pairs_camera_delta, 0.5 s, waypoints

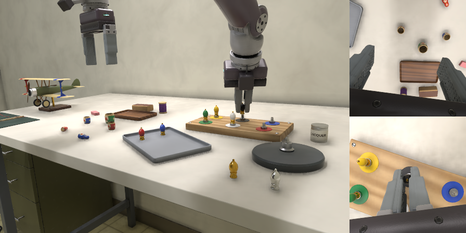R 175 -27 700, 10 78 62, 99 -2 -14, 11. L -197 -150 722, 4 98 21, -71 -12 70, 94. Camera 188, -4 -98 -21

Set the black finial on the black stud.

R: position x=+0 y=+6 z=+1 rotation rx=+0.1 ry=+2.0 rz=+0.4 grip=-11 | L: position x=+0 y=+0 z=+0
